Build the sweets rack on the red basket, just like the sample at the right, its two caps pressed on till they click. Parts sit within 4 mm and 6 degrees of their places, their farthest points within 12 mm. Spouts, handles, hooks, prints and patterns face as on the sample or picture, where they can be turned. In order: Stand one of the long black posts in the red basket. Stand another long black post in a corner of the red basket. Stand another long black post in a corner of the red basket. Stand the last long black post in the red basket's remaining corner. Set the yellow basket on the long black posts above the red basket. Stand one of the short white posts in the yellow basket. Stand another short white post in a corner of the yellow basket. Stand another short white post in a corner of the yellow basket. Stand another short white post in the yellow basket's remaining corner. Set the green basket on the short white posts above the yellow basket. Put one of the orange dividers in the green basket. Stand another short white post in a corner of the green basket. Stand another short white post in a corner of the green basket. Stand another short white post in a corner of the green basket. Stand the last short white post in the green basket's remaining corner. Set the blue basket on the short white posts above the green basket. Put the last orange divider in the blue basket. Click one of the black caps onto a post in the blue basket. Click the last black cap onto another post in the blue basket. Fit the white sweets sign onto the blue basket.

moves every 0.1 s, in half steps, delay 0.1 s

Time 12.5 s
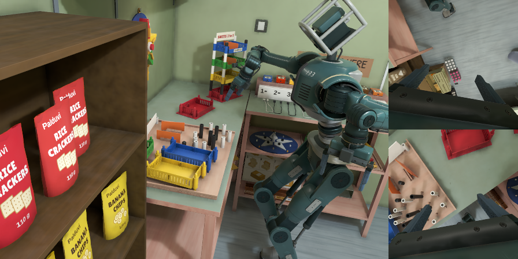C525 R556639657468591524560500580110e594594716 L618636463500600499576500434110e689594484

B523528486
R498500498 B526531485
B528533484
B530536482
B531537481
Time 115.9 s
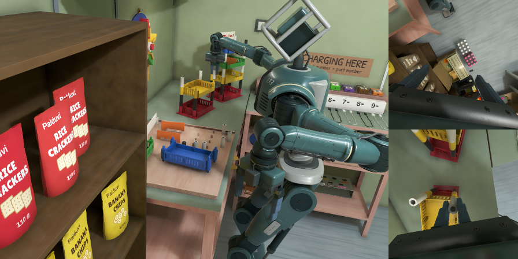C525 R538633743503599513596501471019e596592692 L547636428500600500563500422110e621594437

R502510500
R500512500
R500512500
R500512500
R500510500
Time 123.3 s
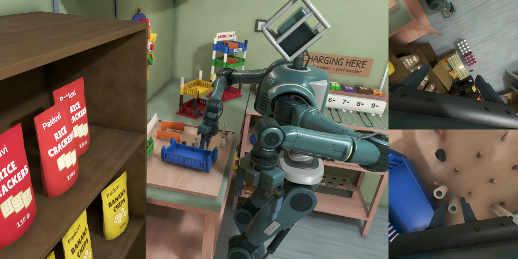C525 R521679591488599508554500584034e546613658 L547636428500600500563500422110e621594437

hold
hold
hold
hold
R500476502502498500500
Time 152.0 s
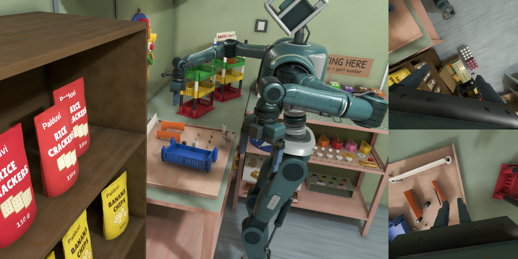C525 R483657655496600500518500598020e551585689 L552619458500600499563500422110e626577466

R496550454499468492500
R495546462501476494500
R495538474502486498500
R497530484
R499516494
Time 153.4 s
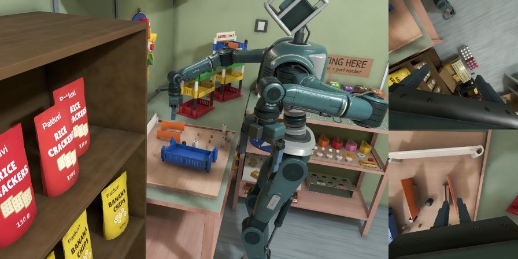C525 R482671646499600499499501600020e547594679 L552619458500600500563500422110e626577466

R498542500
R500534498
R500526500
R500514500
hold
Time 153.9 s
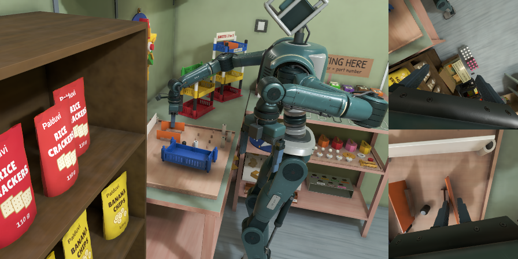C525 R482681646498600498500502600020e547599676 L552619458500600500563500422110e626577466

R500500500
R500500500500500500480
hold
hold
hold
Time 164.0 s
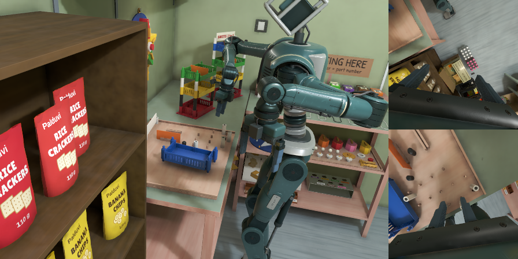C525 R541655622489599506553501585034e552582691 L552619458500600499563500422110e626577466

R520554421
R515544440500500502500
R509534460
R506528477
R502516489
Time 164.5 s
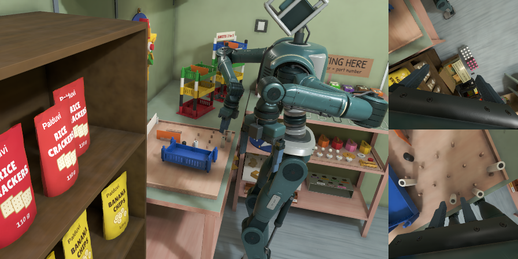C525 R544666607487599508553500585034e544592675 L552619458500600499563500422110e626577466

hold
hold
hold
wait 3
R500520502498500500500
R500540502
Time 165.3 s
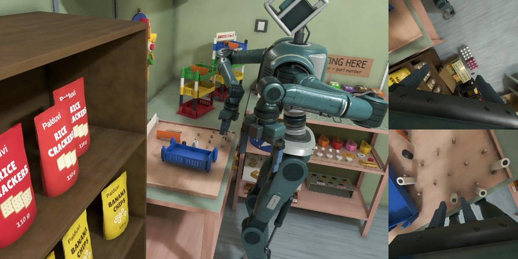C525 R544667607487599507553501585034e545593675 L552619458500600500563500422110e626577466

R502548502498500498500
R502544500
R500536500e503518493
R500528500e499506492
R500514500e499504496
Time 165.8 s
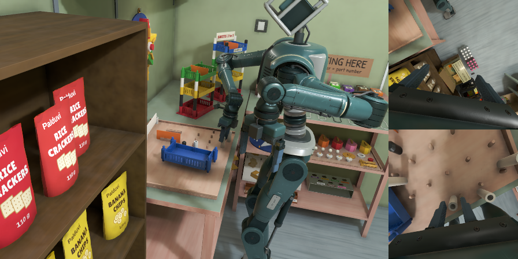C525 R544678607488599506553502585034e546599674 L552619458500600500563500422110e626577466

hold
R500500500
hold
R500500500500500500473
hold
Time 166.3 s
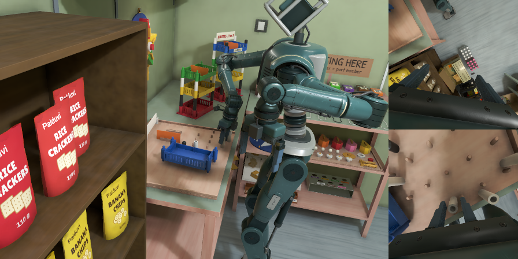C525 R545679607488599506553502585029e546599674 L552619458500600500563500422110e626577466

hold
hold
hold
hold
R500480502
R499456506
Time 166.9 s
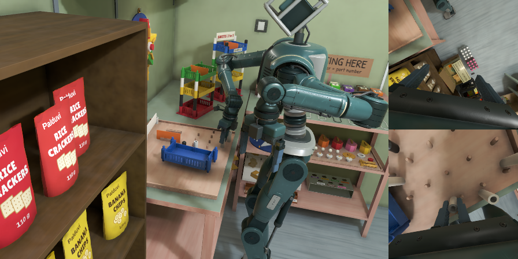C525 R545679607488599506553502585019e546599674 L552619458500600500563500422110e626577466

R495436529
R490428555
R486430578
R484436588e546436585
R482438591
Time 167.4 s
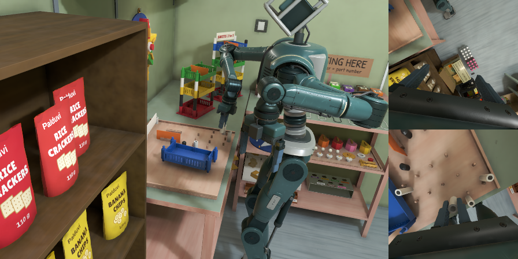C525 R542661622487599506553502585019e552585691 L552619458500600500563500422110e626577466

R482440591
R483442593
R483442593
R482442591
R482442591
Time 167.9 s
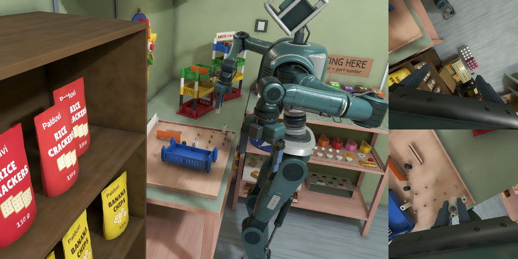C525 R537645647487599506553502585019e573574711 L552619458500600500563500422110e626577466

R483442593e583472542
R483442593504500501500
R483442593
R483442593502500500500
R483440593
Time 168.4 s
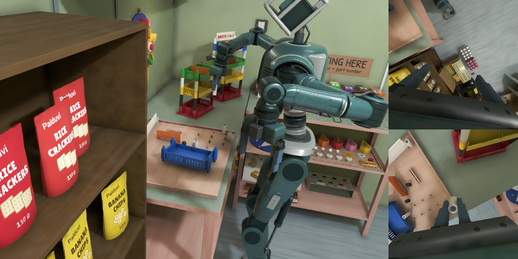C525 R533629671487599507553501585019e594569720 L552619458500600500563500422110e626577466

R484440590
R484442590
R483442593
R481444595
R481448595e516490501
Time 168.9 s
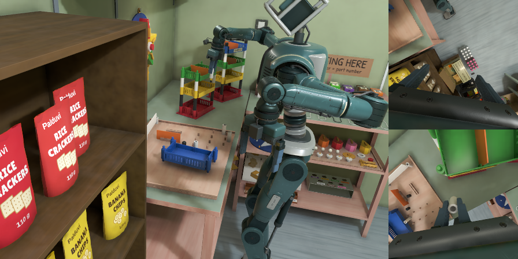C525 R529614695487599507553501585019e604569722 L552619458500600500563500422110e626577466

R482454599500502500500e512486500
R482462599e504492499
R481470603
R479478608
R477486608
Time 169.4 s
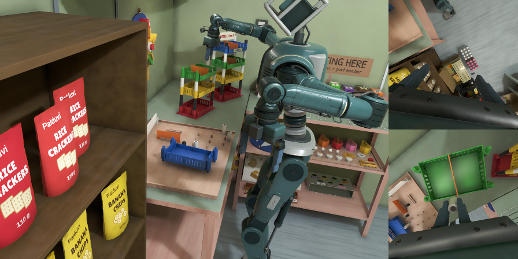C525 R524604722487599506554502584019e604567722 L552619458500600500563500422110e626577466

R479494608
R479500606
R481504603
R482508589
R485512570
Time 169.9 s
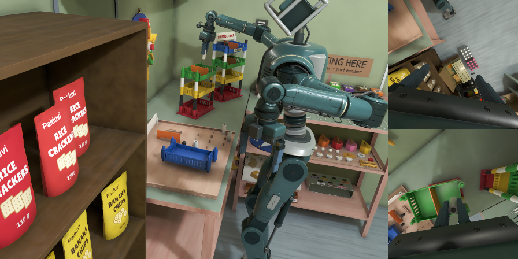C525 R519604749487599506554502584018e595566720 L552619458500600500563500422110e626577466

R490518543
R494522523
R498516509
hold
hold
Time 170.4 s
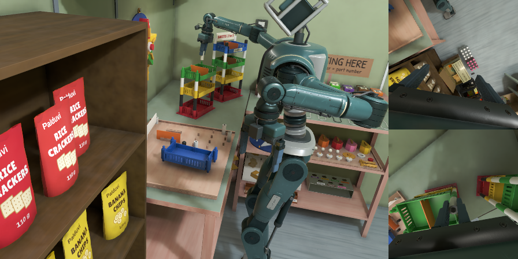C525 R518608756487599507554501584018e591566719 L552619458500600500563500422110e626577466

hold
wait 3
R498502502500500498500
R498504502497500493500
R498508502495500493500
R498510500
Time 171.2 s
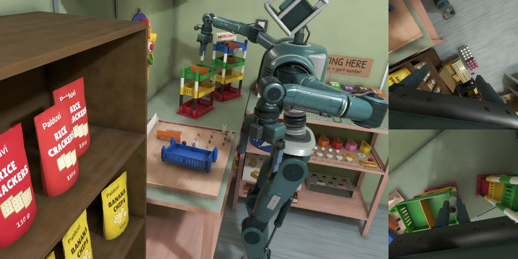C525 R517608756490599505554501584018e589566718 L552619458500600500563500422110e626577466

R500510500
R500512500
R500512502
R500510500
R500510500
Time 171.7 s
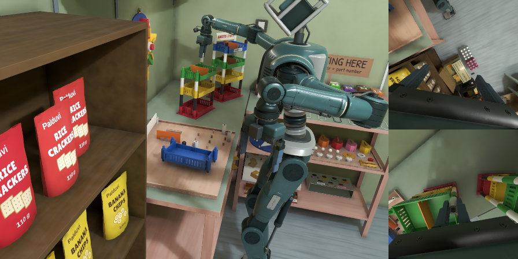C525 R517611756490599505554501584018e588567718 L552619458500600500563500422110e626577466

R500514500
R500516502
R500516502
R500516502500500498500
R502514502
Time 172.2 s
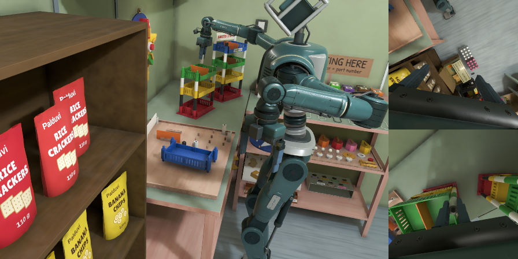C525 R517614756490599505554501584018e588568718 L552619458500600500563500422110e626577466

R502516502
R502520502
R502522502
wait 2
R500514502
R500506502
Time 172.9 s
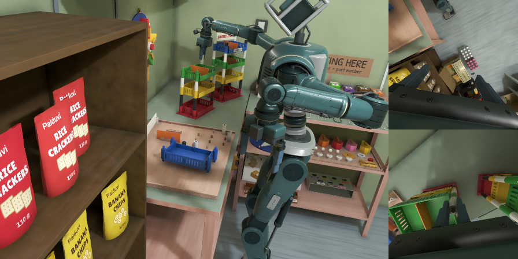C525 R517614756490599505554501584018e588569718 L552619457500600500563500422110e626577466

R498502502
R498500502500500500516
hold
R500500500
hold
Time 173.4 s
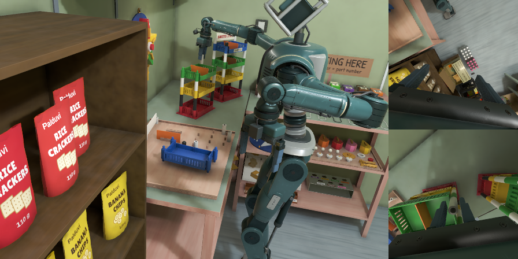C525 R517614756491599505554501584034e588568718 L552619458500600500563500422110e626577466

R500496500e500492500
R500478500e497482496
R501456496
R509442470
R516444442500502500500
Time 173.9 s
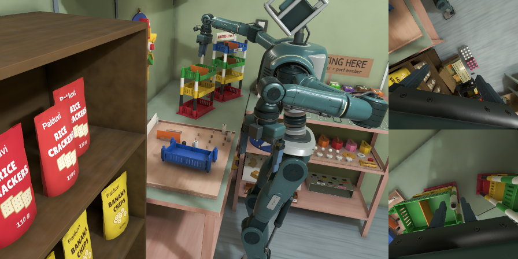C525 R518606754490599505553501585034e589564718 L552619458500600499563500422110e626577466

R525462416500504500500
R530484401500506500500
R533504392498506500500
R533518392498506500500
R531532395500506500500
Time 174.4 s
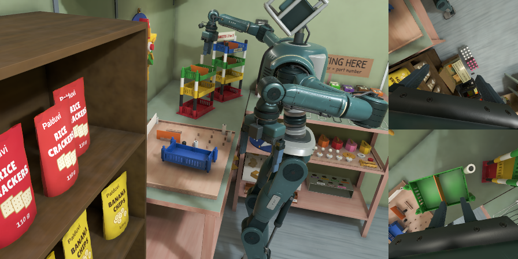C525 R525603729490599506557501582034e604566721 L552619458500600500563500422110e626577466

R528544397500506500500
R526554402500508500500
R527562405498508500500
R526568410498508500500
R526570412498506500500e500506500
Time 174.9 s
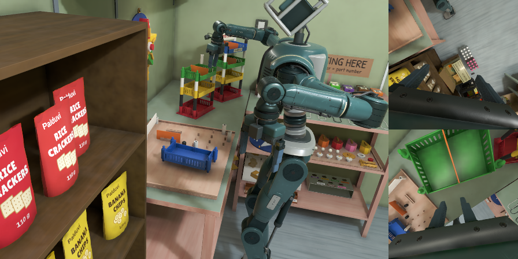C525 R532616704490599507563501578034e609571723 L552619458500600500563500422110e626577466

R526572412500506500500
R525570414500506502500
R525572414500508500500
R525570414500508500500
R525568414500506500500
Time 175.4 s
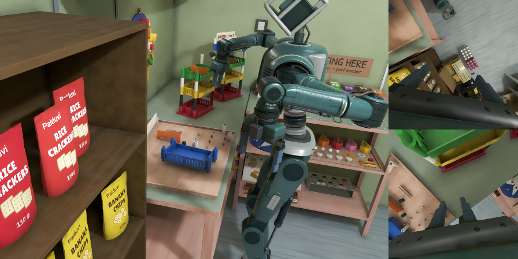C525 R539635681490599509567500574034e603572722 L552619458500600499563500422110e626577466

R527570414500504500500
R525570414500506502500e427512481
R523570416500508502500
R523570416
R523568418498504500500
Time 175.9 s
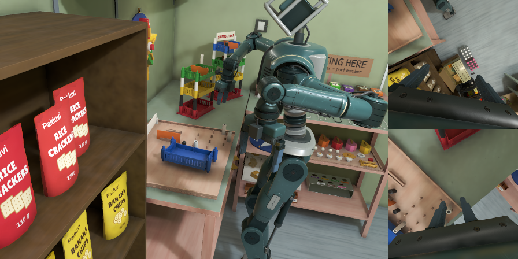C525 R545654658490599510571500570034e583578717 L552619458500600499563500422110e626577466

R519560429498504500500
R516550444500504500500
R510538466500504500500
R507530480
R503518493
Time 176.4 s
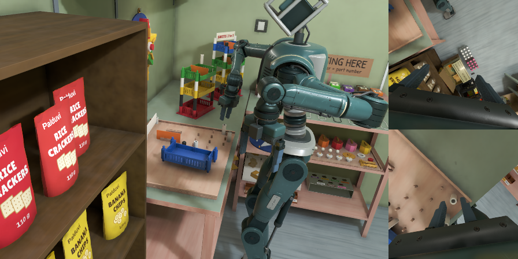C525 R549666645490599510573501568034e571587709 L552619458500600500563500422110e626577466

hold
hold
hold
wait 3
R500518498500500502500e495508495
R501538496501500504500e490518490
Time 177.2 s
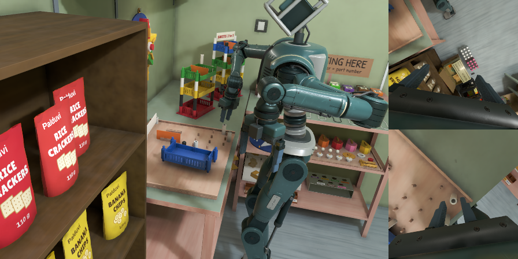C525 R549667645490599510573501568034e570588708 L552619458500600500563500422110e626577466

R501548496e492526489
R500544500e497524493
R500536500e497518494
R500528500
hold
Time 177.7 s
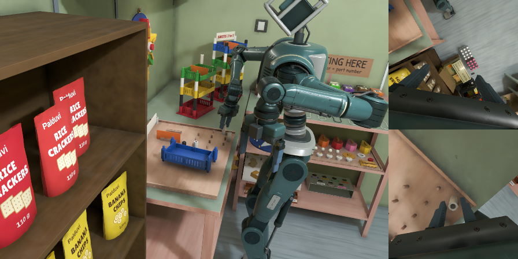C525 R549678644488599510573502568034e569594706 L552619458500600500563500422110e626577466

R500504500
hold
R500500500500500500473
hold
hold
hold
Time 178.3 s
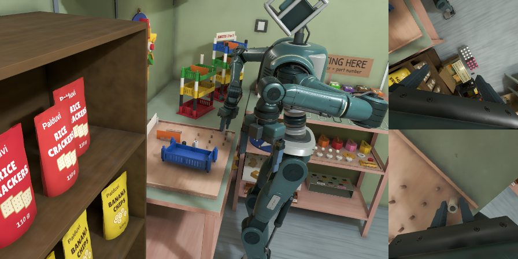C525 R549679644488599510573502568024e569594706 L552619458500600500563500422110e626577466

hold
hold
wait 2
R500480500
R498456502
R485434517
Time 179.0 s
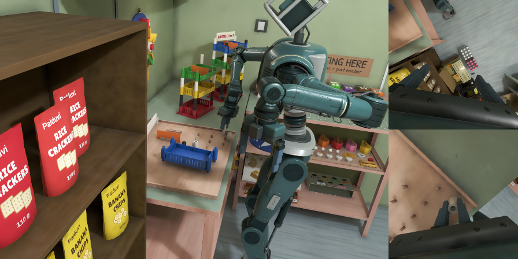C525 R549675645488599510573502568019e569592707 L552619458500600500563500422110e626577466

R471422532e526442528
R461416544e534434530
R457418551
R453420553
R451420556
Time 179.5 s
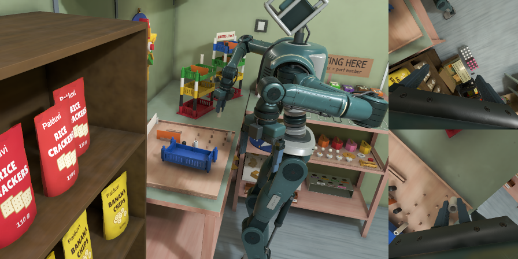C525 R539654656488599510573502568019e578577714 L552619458500600500563500422110e626577466

R451422556
R451422556
R451422554
R451422556502500500500
R451424556e508470499
